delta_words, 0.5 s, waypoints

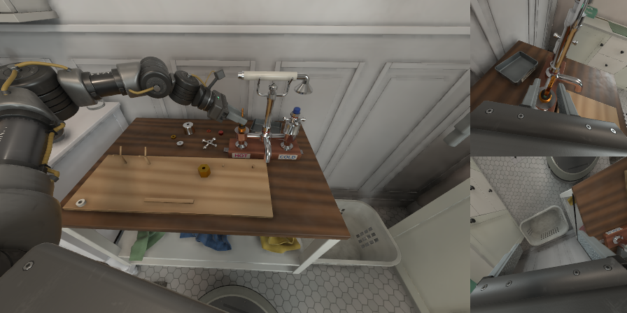R 462 188 225, 0 100 0, -96 0 28, 110. L 24 305 507, 84 54 11, 13 0 -99, 33. Base. Head 16 44. Camera 459, 0 70 72, 100 0 0

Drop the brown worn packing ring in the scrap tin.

R right 0 L left 1 down 22 tipright 1 B500500500
